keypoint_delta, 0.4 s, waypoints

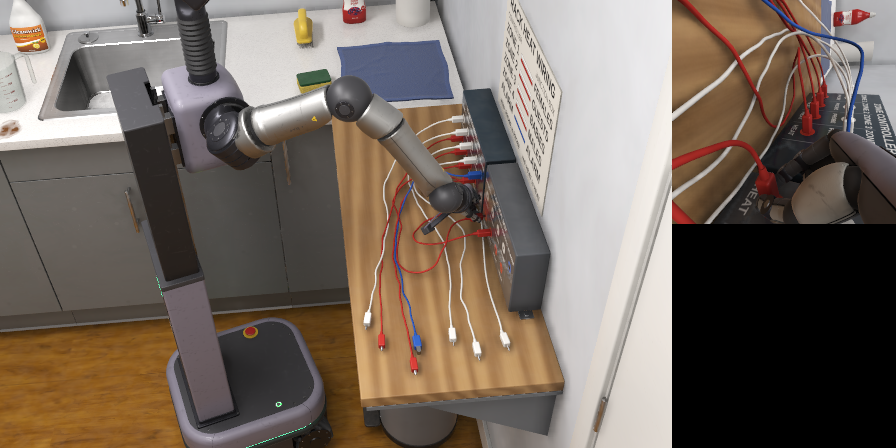R 256 1278 1400, 59 81 5, -7 0 100, 4, tips 14 27 104, 13 48 105, 6 38 53, -9 36 47. Base. Camera 1328, -4 68 73, 100 5 0

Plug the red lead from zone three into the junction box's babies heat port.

R502500500501500504501500495t501524489i504477488m500500500r500500500 B500500500
